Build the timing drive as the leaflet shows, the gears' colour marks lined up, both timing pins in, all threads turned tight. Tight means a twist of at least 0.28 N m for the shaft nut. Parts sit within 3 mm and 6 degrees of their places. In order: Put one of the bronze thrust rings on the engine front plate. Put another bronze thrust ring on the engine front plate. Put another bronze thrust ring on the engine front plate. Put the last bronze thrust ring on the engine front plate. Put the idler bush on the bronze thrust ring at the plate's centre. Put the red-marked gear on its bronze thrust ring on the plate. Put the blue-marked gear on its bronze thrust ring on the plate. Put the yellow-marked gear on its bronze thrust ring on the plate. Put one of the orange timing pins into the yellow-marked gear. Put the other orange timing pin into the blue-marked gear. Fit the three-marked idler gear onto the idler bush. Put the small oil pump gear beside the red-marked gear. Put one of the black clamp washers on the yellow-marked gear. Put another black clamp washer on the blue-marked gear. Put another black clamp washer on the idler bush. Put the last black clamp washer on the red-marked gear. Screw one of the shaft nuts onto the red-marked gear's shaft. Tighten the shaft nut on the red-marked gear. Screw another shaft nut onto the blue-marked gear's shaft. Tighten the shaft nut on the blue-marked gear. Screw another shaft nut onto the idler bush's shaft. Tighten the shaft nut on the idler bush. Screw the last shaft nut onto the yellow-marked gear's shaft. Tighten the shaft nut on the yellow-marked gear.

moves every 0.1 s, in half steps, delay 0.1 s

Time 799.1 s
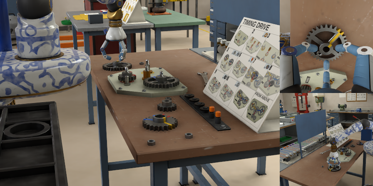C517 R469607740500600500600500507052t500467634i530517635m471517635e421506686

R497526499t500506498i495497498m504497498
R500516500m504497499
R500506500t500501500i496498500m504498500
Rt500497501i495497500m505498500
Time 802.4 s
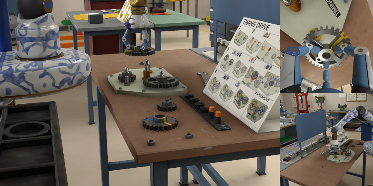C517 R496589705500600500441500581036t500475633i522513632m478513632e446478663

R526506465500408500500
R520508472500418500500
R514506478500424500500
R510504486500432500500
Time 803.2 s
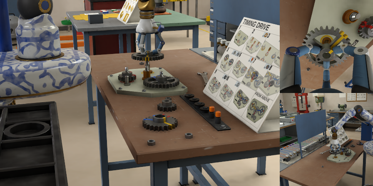C517 R504592696500600500401500487036t500475632i522513632m478513632e457477654

hold
hold
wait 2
R497494499
hold
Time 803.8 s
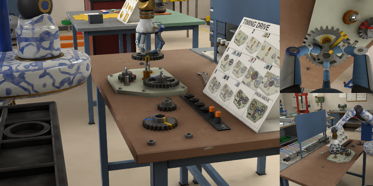C517 R504592696500600500401500487036t500475632i522513632m478513632e457477653

hold
hold
R498500501500498500500
R496508501
R496518499
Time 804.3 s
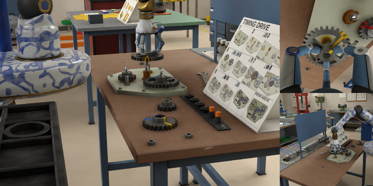C517 R503593696500600500401500486036t500475632i522513632m478513632e457477654

R497522499
R499530498
R500534500
R499530498i480490488m520491487
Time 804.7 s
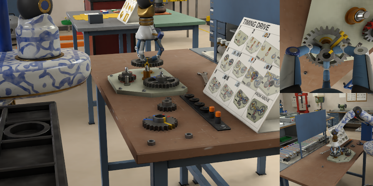C517 R503600696500600500401500486036t500475632i522513632m478513632e459480655

R499524498
R499514498
R497508499
hold
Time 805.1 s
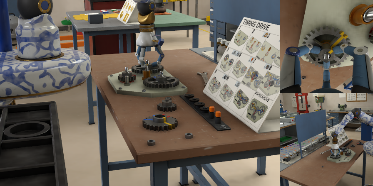C517 R503606696500600500401500486036t500475632i522514633m478513632e461484657

hold
R497500499t500511494i485492491m516493491
R497498499t500504498i494497498m506497498
Rt500499500i500500501m500500501
R499494498t500499500i501501500m499501500
R500482500t500498499i501501499m499501499
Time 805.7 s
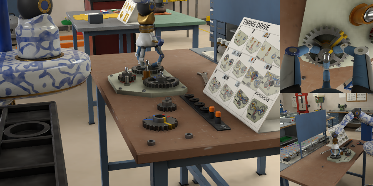C517 R503606696500600500401500486038t500473633i524514634m476514634e462485657

R500466500t500503498i495497497m505497497
R499442498500510500500t500510496i487492493m513492493
R504432486500520500500t500514494i482489489m518489489e474458481
R520450438500528500500t500513494i484490489m516490489e489460468
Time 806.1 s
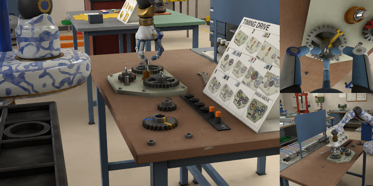C517 R503597696500600500400500491023t500479630i516509629m484509629e460480655

R538480387500534500500t500497504i506503506m495503506e508466451
R546498365501538502500i510506508m490506508e521474444
R543500368501542502500i510506507m490507508
R542498373498544501500i504503503
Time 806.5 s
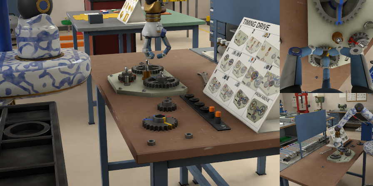C517 R511593673500600501401500516021t500480632i516509631m485508631e460473646

R542498373498546501500
R541500371498550501500
R542500373498552501500e523500458
R542500373498552501500e525504462
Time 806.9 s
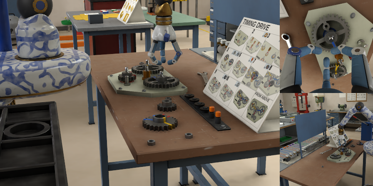C517 R519593646500600500413500549026t500479633i518511633m482511632e465470635

R542502373500552500500e528508458
R542504373499554498500
R542504373499556498500
R540504373498556501500
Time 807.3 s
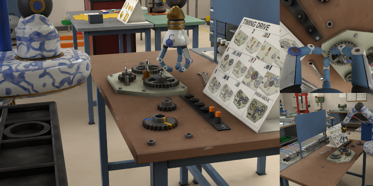C517 R528593620500600501438500579026t500479633i518511633m482511632e471472626

R542504373498554501500
R543504375499552498500e535534456
R541504375499552498500e535538456
R541502375499550498500e537542449
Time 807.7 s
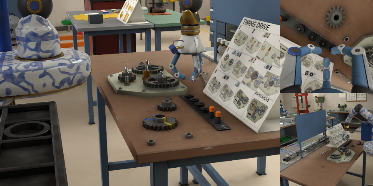C517 R537594593500600501473499596026t500479633i518511633m482511632e478478615

R540504378500548500500e536546445
R537508389500546500500
R533514406497542499500
R523520426497540499500
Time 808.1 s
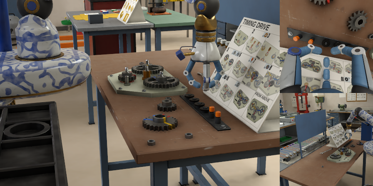C517 R546596569499600501508499600026t500479633i518511633m482511632e486488604

R517524445499536498500
R513520464499532498500
R507514478499526498500
R503506490499516498500
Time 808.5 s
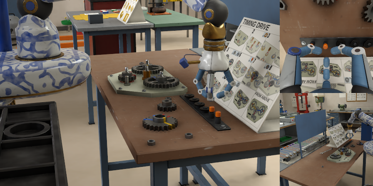C517 R549600558499600500533500594026t500479633i518511633m482511632e490497597

R501502497
hold
hold
hold
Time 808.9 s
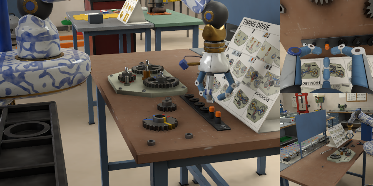C517 R549601557500600500537500593026t500479633i518511633m482511632e490498597

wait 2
R498510501
R497522503
R497530503
R498530501t500504500i497498500m502499500
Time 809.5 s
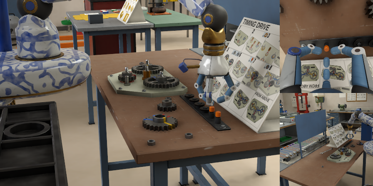C517 R549604558500600500537500593026t500479633i518511633m482511632e491499597

R498522501t500506500i496497500m504497500
R500514500i495497500
Rt500504500i495497500m504497500
R500502500t500504500i495497500m504498500
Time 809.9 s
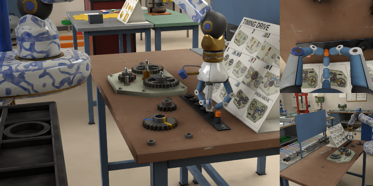C517 R549608558500600500537500593016t500484633i514508633m486508632e492501596

Rt500504500i495497499m504498500
Rt500500499i498499499m501500500
Rt500501498i496498496m503498497
Rt500503496i493496494m506497495
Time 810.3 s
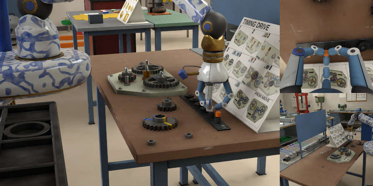C517 R549608558500600500537500593012t500486633i512507633m487507633e492501596

Rt500505497m507496495
hold
R500498500
R500484500
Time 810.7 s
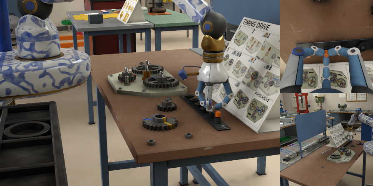C517 R549608558500600500537500593010t500487632i511506632m488506632e492502596

R500468500500502500500
R499452503500504500500e493476515
R495444515500506500500
R479456567500510500500t500502499i496498498m504498498
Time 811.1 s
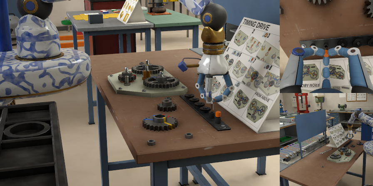C517 R549601558500600500539500592010t500487632i511506632m488506632e491498597

R464472619500512500500
R458482640501512502500t500503498i495497497m505498497
R459484631499512503500t500504498i494496496m506497496e463456587
R461486624501512502500e462464584
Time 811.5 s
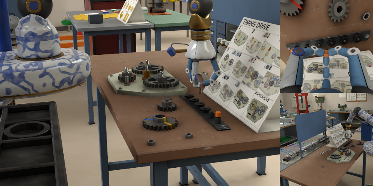C517 R542595582501600500547500588011t500486632i511506632m488507632e484486611

R461486624501514502500i493496496
R463484623501516502500
R463484623501516502500
R463484623501516502500
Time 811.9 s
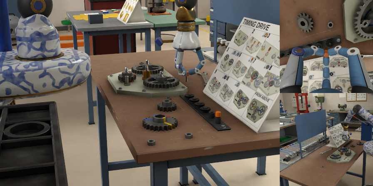C517 R534592607501600500556500583010t500487632i511506632m488506632e475478628

R463486623501516502500e451486566
R463486623501516502500e449490567
R462488621501516502500e449494560
R463490623502516499500e450498556
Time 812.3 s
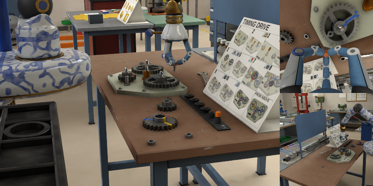C517 R525589633500600499565500576010t500487632i511506633m488506632e465475642

R464494621502516499500e454502555
R463498623501516502500
R463500623501516502500
R462500621500516500500
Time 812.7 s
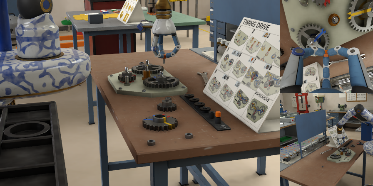C517 R518588659500600500574501567010t500487632i511506633m488506632e455475654

R462500621502514499500e456522549
R462500621502514499500
R465502616500514500500
R468508602500514500500
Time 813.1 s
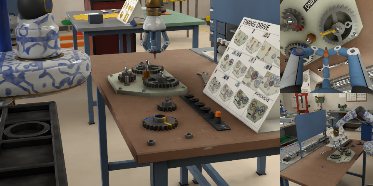C517 R510588685500600499581500559010t500487632i511506633m488506632e445479664

R473516586503512501500
R481524566503512501500
R487528547502510499500
R492522531502510499500
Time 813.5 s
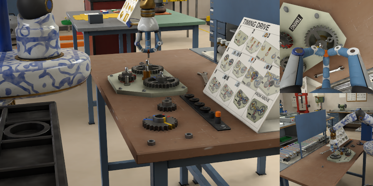C517 R504592702499600499586501551010t500487632i511506633m488506632e442486672

R494514519502508499500
R497506510
R499502503
hold
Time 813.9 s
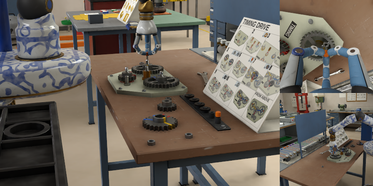C517 R503595705500600500588500547010t500487632i511506633m488506632e441490674

hold
hold
R500502500
R502506499e496508506
R501508497
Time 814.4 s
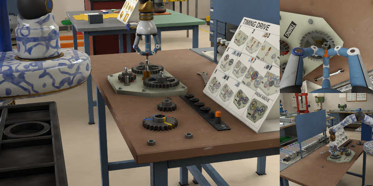C517 R503595705500600500588500547010t500487632i511506633m488506632e441490674

R499510498
R501510497
R502512499
R500510500
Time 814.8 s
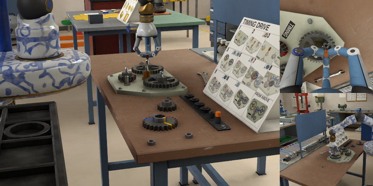C517 R503598705500600500588500547010t500487632i511506633m488506632e441491675

R500510500
R500510500
R500510500
R500510500
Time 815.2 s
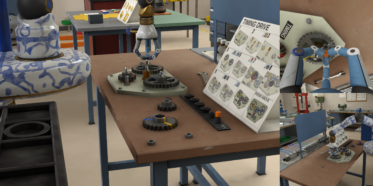C517 R504600705500600500588500547010t500487632i511506633m488506632e442493675

R499510498
R500512500
R500510500
R500510500
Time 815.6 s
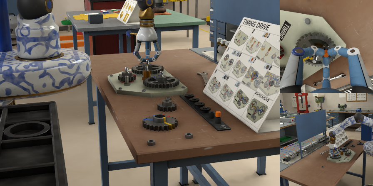C517 R503602705500600500588500547010t500487632i511506633m488506632e442494676

R500510500
R500510500
R500510500
R500510500
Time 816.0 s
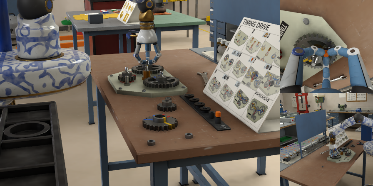C517 R503605705500600500588500547010t500487632i511506633m488506632e443495676

R500510500
R500508500
hold
hold
R500500500
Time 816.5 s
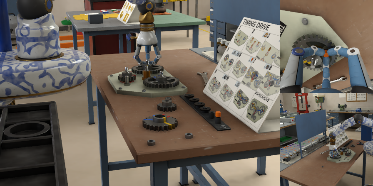C517 R503606705500600500588500547010t500487632i511506632m488506631e444496677

hold
hold
hold
R500500500
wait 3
R500502500t500503498i496497497m504498498
R499502498t500501499i499499499m501499499
Rt500499500i501500500m499500500
R499498498t500498500i501501500m499501500
R499484498t500498500i501501500m498501500
R500466500t500499500i499500500m500500499
R501444497t500497500i503502500m497502500
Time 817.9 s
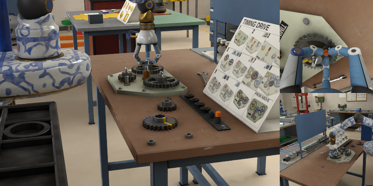C517 R503604705500600500588500547015t500484632i512507633m486507631e443495676

R504432488t500495501i506504500m496503501
R516450443
R531478396e517460464
R538494374t500499500e529466462
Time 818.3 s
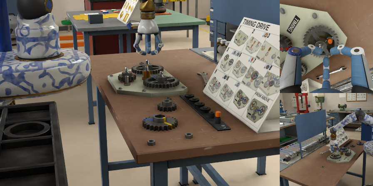C517 R506593697500600500588500547024t500480633i517510633m483510632e442487672

R538498374e535470460
R536500375e540476456
R538500374e542480456
R538498374e543484455
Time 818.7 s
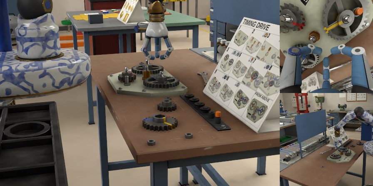C517 R514593671500600501588500548026t500479633i518511633m482510632e449480663

R537500377
R535500377
R537500377
R537502377e546502450
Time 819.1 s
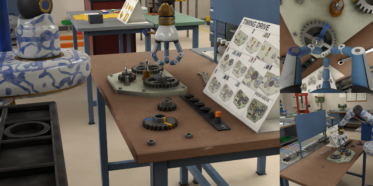C517 R522593645500600501588500548026t500479633i518511633m482510632e459477652

R537502377e546508450
R535502377e546510445
R537502377e547512441
R537504377e548516438
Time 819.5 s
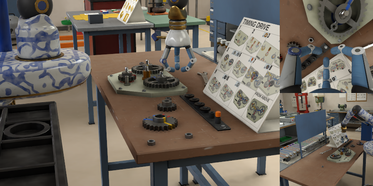C517 R530593619500600500588500548026t500479633i518511633m482510632e469479641

R537504377e546522437
R537502377e543526436
R537502377
R537502377
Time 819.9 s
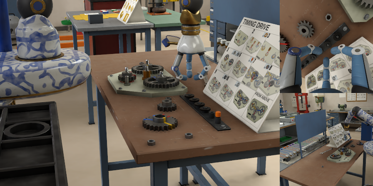C517 R538594593499600500588500547026t500479633i518511633m482510632e479483627

R535504377
R534504380
R535504384e529548426
R531508396
